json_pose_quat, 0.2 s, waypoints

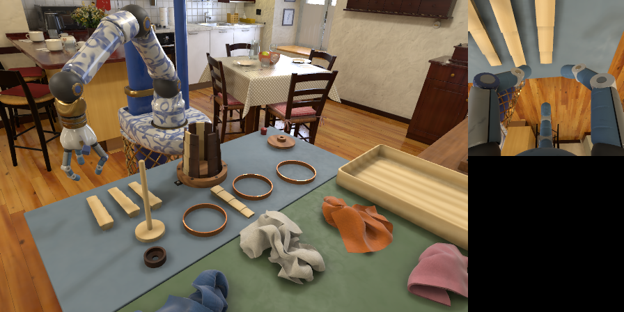R 332 -430 120, -5 1 -100, -56 -83 2, 66, tips 0 -32 147, 28 16 147, -50 29 147. Base. Camera 1162 -596 598, -65 58 -49, 65 76 4
{"arm": {"position": [0.332, -0.430, 0.120], "rotation": [0.004, 0.955, -0.295, -0.027], "gripper": 0.066, "thumb": [0.000, -0.032, 0.147], "index": [0.028, 0.016, 0.147], "middle": [-0.050, 0.029, 0.147]}, "base": [0.000, 0.000, 0.000]}

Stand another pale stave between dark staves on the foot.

{"arm": {"position": [0.332, -0.431, 0.073], "rotation": [0.005, 0.955, -0.295, -0.025], "gripper": 0.065, "middle": [-0.050, 0.029, 0.146]}, "base": [0.001, 0.000, 0.000]}
